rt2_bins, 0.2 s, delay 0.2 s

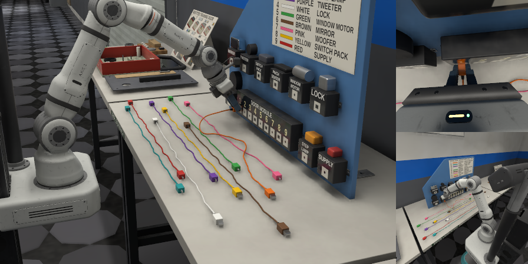R 690 85 70, 53 -1 -85, 0 -100 1, 17. Base. Camera 36 -1516 604, 29 90 -34, 95 -31 -1

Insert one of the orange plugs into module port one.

0 128 128 128 128 128 128 186 128 128 128
